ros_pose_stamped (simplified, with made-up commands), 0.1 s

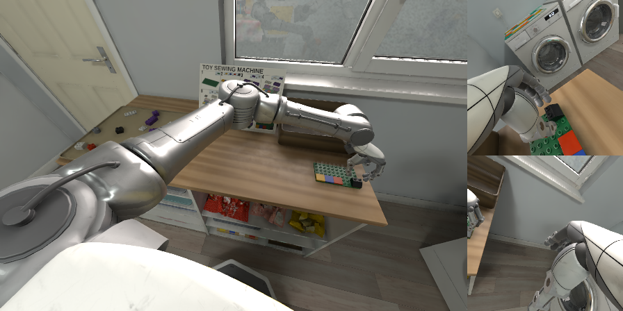R 464 -472 247, 0 0 -100, 97 -26 0, 104, tips 9 -10 133, 25 112 135, 7 113 135, -11 113 131. L 610 -253 59, -7 -8 -99, -12 99 -7, 36, tips 14 -25 133, 26 -76 135, 6 -79 135, -11 -46 62. Base. Head 24 48. Camera 127 27 533, 61 27 -74, 41 -91 0
right_pose: {position: {x: 0.4635, y: -0.4718, z: 0.2473}, orientation: {x: 0.793, y: 0.610, z: 0.000, w: 0.000}}
right_gripper: {position: 0.1037}
right_thumb: {thumb_x: 0.0088, thumb_y: -0.0100, thumb_z: 0.1331}
right_index: {index_x: 0.0249, index_y: 0.1123, index_z: 0.1349}
right_middle: {middle_x: 0.0065, middle_y: 0.1127, middle_z: 0.1353}
right_ring: {ring_x: -0.0114, ring_y: 0.1131, ring_z: 0.1313}
left_pose: {position: {x: 0.6099, y: -0.2531, z: 0.0585}, orientation: {x: 0.059, y: -0.997, z: 0.039, w: 0.039}}
left_gripper: {position: 0.0361}
left_thumb: {thumb_x: 0.0145, thumb_y: -0.0253, thumb_z: 0.1335}
left_index: {index_x: 0.0258, index_y: -0.0762, index_z: 0.1348}
left_middle: {middle_x: 0.0057, middle_y: -0.0790, middle_z: 0.1353}
left_ring: {ring_x: -0.0110, ring_y: -0.0458, ring_z: 0.0616}
base: {forward: 0.0000, left: 0.0000, turn_left: 0.000}
head: {pan: 0.418, tilt: 0.837}

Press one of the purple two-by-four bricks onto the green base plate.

right_pose: {position: {x: 0.4633, y: -0.4704, z: 0.2477}, orientation: {x: 0.793, y: 0.610, z: 0.000, w: 0.001}}
left_pose: {position: {x: 0.6126, y: -0.2086, z: 0.0669}, orientation: {x: 0.127, y: -0.990, z: 0.039, w: 0.038}}
left_gripper: {position: 0.0421}
left_thumb: {thumb_x: 0.0142, thumb_y: -0.0215, thumb_z: 0.1335}
left_index: {index_x: 0.0257, index_y: -0.0797, index_z: 0.1352}
left_middle: {middle_x: 0.0068, middle_y: -0.0803, middle_z: 0.1353}
left_ring: {ring_x: -0.0110, ring_y: -0.0448, ring_z: 0.0677}
base: {forward: 0.0002, left: -0.0002, turn_left: -0.001}
